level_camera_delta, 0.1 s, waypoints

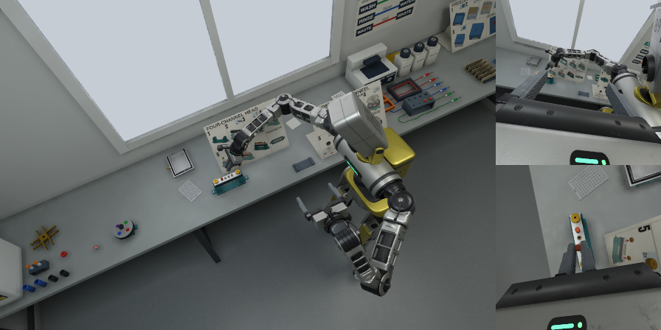R -321 1460 937, -48 86 -20, -38 0 92, 11. L 77 1070 549, -36 25 90, 93 -3 37, 110. Base. Camera 1629, -12 83 54, 99 15 0

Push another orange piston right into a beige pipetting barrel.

R479505491500500500489 B500500500
